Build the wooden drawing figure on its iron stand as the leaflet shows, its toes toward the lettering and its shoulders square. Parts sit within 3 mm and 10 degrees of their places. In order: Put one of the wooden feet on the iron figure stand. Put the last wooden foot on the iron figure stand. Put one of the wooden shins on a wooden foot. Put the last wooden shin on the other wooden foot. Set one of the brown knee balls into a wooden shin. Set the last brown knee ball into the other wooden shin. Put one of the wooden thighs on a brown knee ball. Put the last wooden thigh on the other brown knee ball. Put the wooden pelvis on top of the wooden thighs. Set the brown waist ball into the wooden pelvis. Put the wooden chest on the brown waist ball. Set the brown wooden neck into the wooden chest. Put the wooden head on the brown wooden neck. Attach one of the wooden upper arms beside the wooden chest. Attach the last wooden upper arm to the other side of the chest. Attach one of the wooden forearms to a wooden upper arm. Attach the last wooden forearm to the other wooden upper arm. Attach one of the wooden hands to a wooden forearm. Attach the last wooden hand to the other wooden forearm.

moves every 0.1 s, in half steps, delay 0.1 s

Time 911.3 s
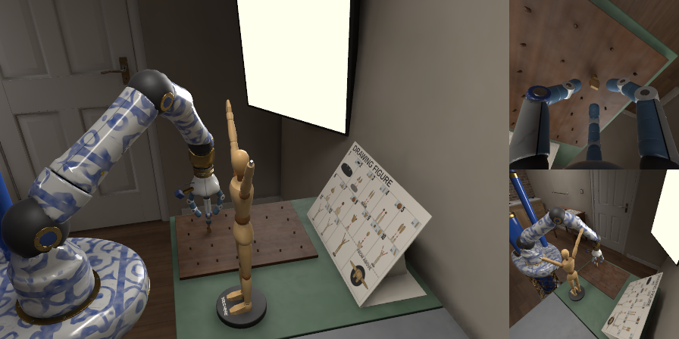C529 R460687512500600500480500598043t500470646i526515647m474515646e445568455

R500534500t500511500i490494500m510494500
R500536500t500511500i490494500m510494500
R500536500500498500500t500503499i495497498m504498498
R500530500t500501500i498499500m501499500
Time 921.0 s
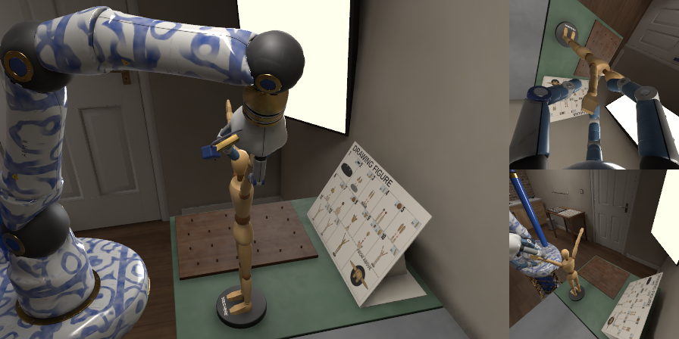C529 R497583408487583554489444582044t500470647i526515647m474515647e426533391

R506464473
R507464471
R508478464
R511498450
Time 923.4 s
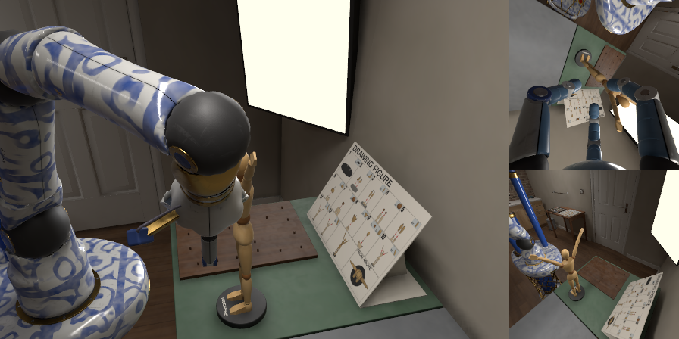C529 R482588367487583554489444582044t500470647i526515647m474515647e424534381

hold
B500506500
B500517500
B500528500
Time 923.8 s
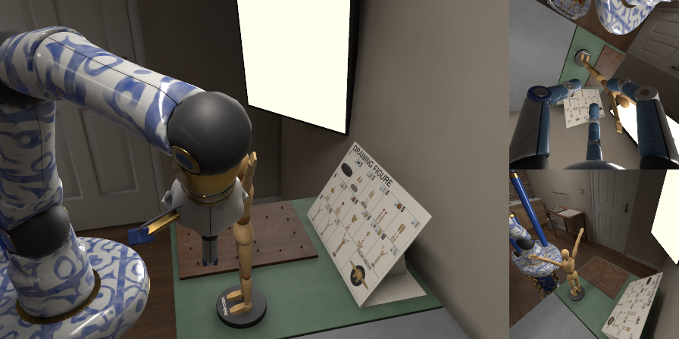C529 R481588368487583554489444582044t500470647i526515647m474515647e424534382

B500537500
B500543500
B500545500
B500543499
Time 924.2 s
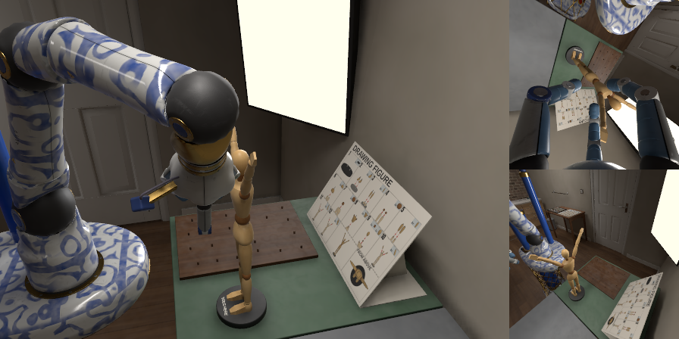C529 R478588386487583554489444582044t500470647i526515647m474515647e420534397

B500537499
B500529500
B500519500
R500500497
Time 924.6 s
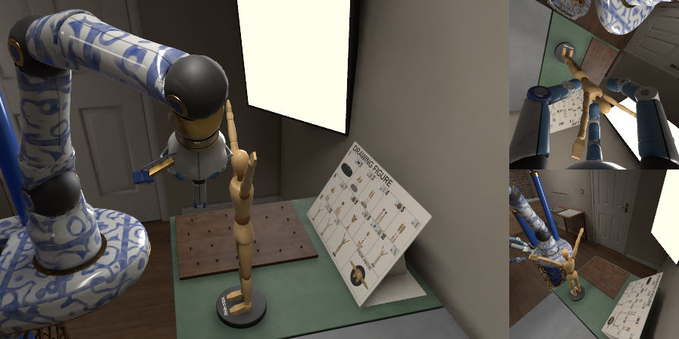C529 R474588400487583554489445583044t500470647i526515647m474515647e417534413

hold
hold
hold
hold
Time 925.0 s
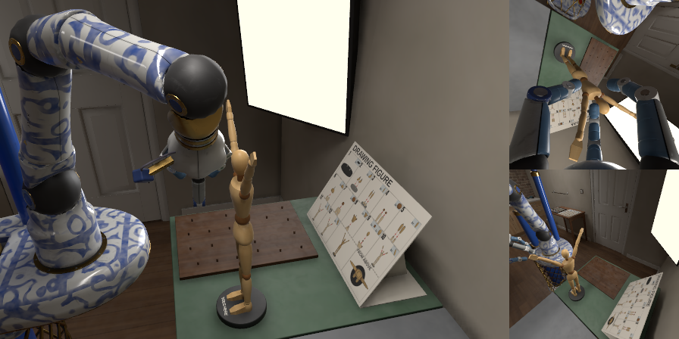C529 R474588401487583554489444582044t500470647i526515647m474515647e416534415

hold
hold
hold
R503480506
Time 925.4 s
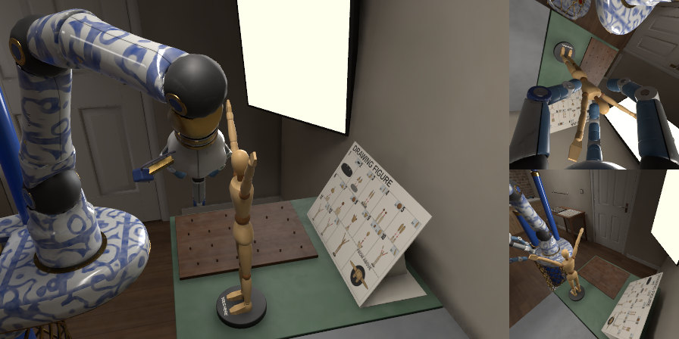C529 R474588401487583554489445582044t500470647i526515647m474515647e416534415

R511460515
R523452534492504500500
R536448555482510502500
R546450572468518503500
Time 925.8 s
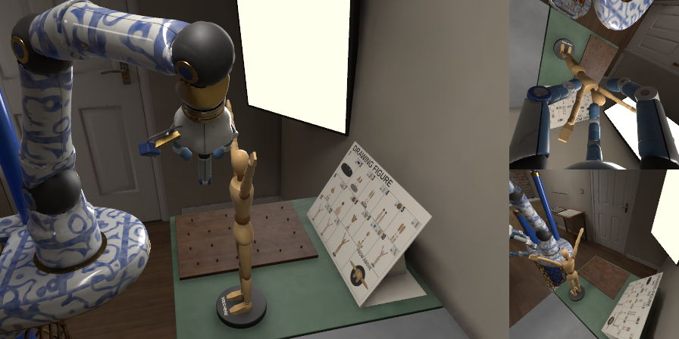C529 R478580406488586550491449585044t500470647i526515647m474515647e416534416

R552456580456526500500
R552458583453530498500
R550462584455530496500i499500500
R549468586454530493500
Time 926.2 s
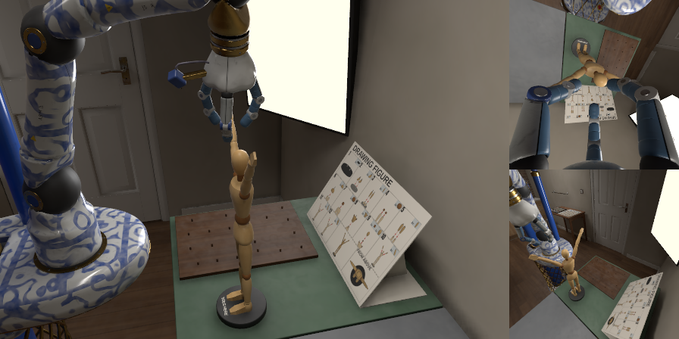C529 R489570423495598521509479597044t500470647i526515647m474515647e416532426

R545472590454530491500
R534476591457528488500t500501500
R522482588460528488500
R508488586464526486500
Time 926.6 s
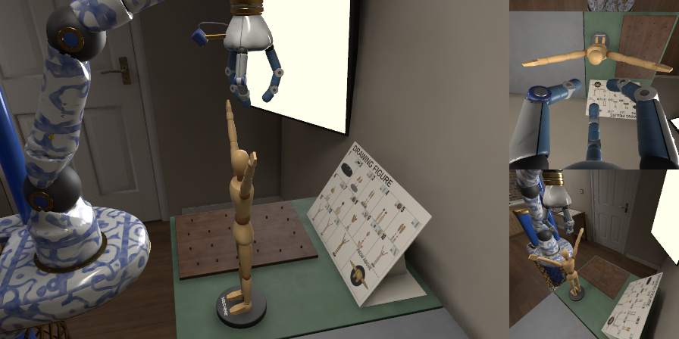C529 R498564442503599488531511594043t500470647i526515647m474515647e421533435

R497496584465524485500
R478504580465522485500
R467510578465522482500
R452516578464524478500
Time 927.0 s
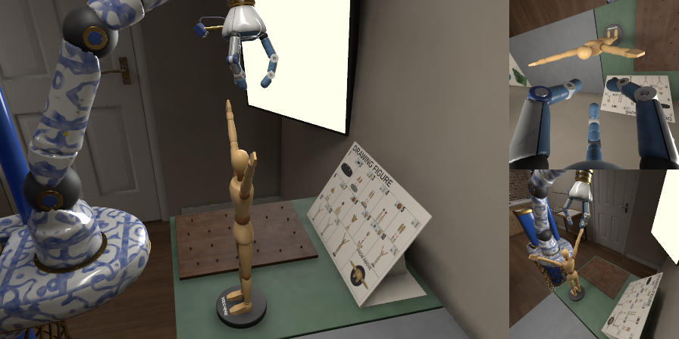C529 R496564460510591460550530581043t500471647i526515647m474515647e423535446

R444524579462524476500
R446530567471518481500
R457534550481512488500
R475532518491506495500
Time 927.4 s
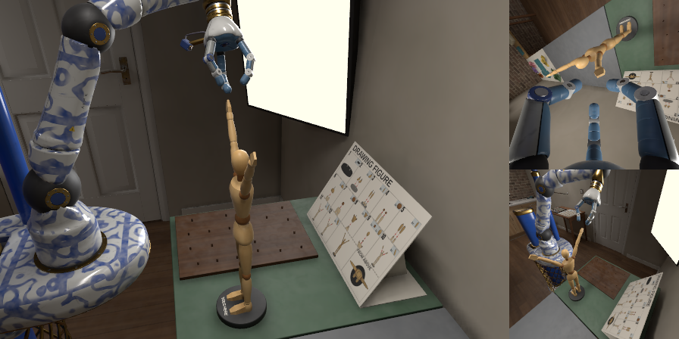C529 R484569475516577438567538564043t500471647i526515647m474515647e419535456

R494528495
R500516489
hold
R500500500
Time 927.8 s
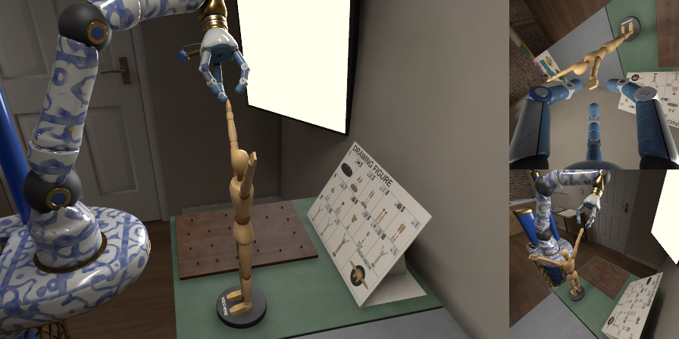C529 R482574475516575436569538562043t500471647i526515647m474515647e417535456

hold
hold
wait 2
R493488496t500506500i495497500m505497500
R481478494
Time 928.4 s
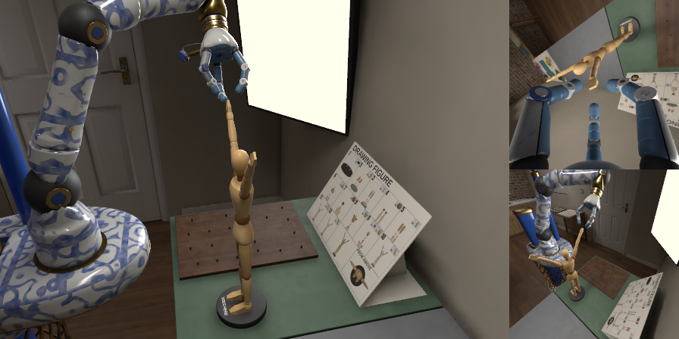C529 R482574476516575436569538562043t500471647i526515647m474515647e417535456

R457480485
R437488477t500506500i495497500m505497500
R421494471t500505500i495497500m505497500
R414496467t500505500i495497500m505497500
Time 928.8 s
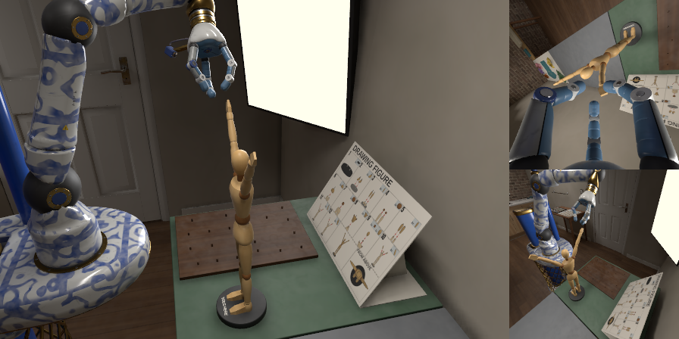C529 R474570472516575436568538562031t500477647i521512647m479512647e410532451

R415498468t500506500i495497500m505497500
R420500472t500505500i495497500m505497500
R435500476t500506500i495497500m505497500
R455498484t500506500i495497500m505497500
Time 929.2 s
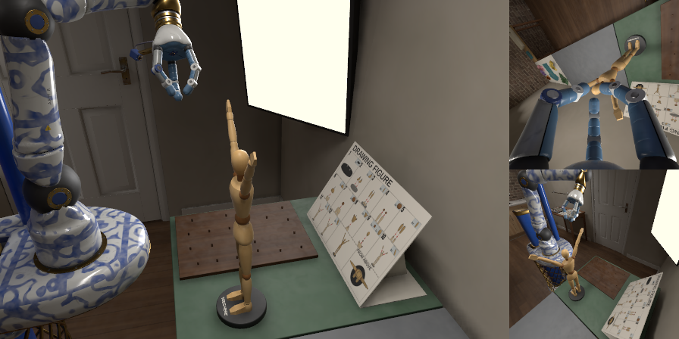C529 R455570465517575436568538562017t500484647i515509647m485509647e395528441

R477498493t500506500i495497500m505497500
Rt500506500i495497500m505497500
Rt500506499i495497499m506497499
Ri495496499m506497499
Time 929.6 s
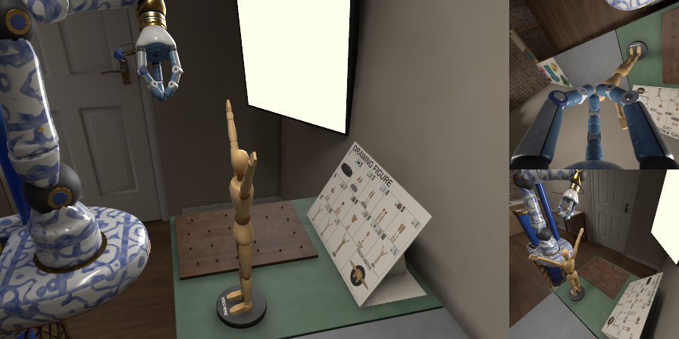C529 R449570463517575436568538562004t500491647i509506647m490506647e391527437

Rt500502499i497498499m503498499
Rt500495500i503502500m496502500
Rt500483501i514508500m486508500
Rt500477499i520511499m480511499
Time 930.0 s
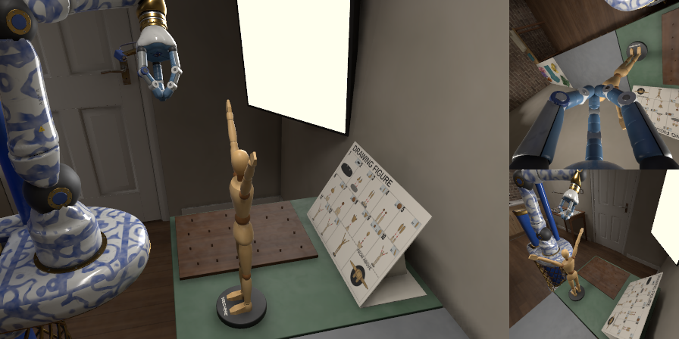C529 R449570463516575436569538562003t500491647i508505647m492505647e391527438

Rt500479499i519510499m482510499
Rt500488499
hold
hold
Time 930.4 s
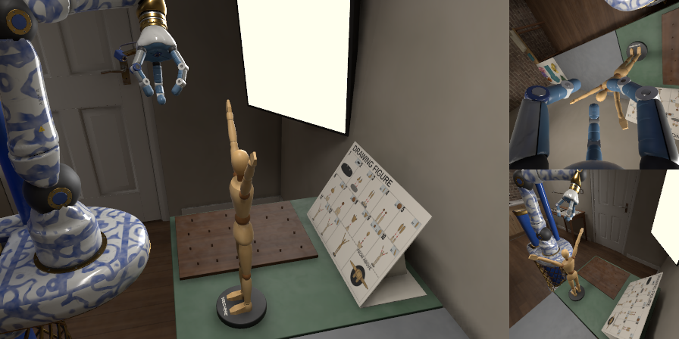C529 R449570463516575436568538562047t500468646i527515646m473515646e391527438

hold
hold
hold
hold
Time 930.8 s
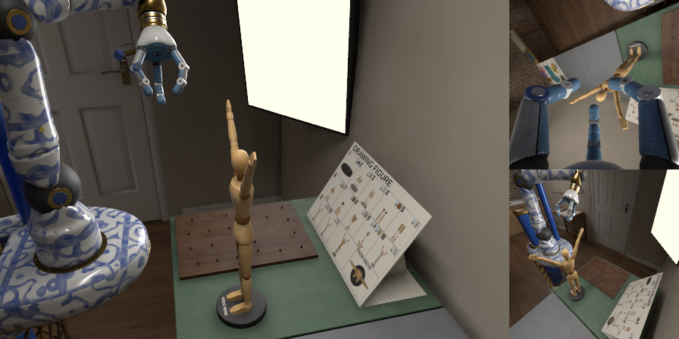C529 R449570463516575436568538562049t500467647i529516646m472516646e391527438

hold
hold
hold
hold
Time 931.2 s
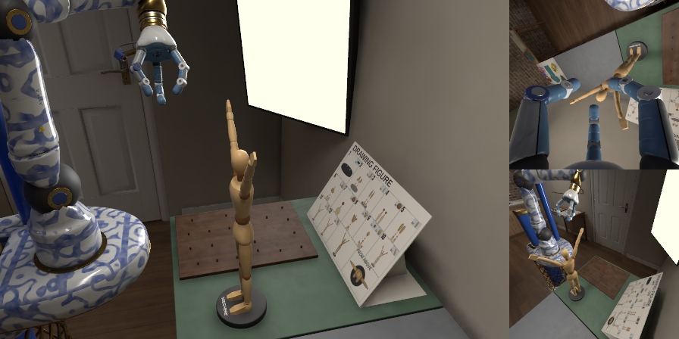C529 R449570463516575436568538562049t500467647i529516646m472516646e391527438

done
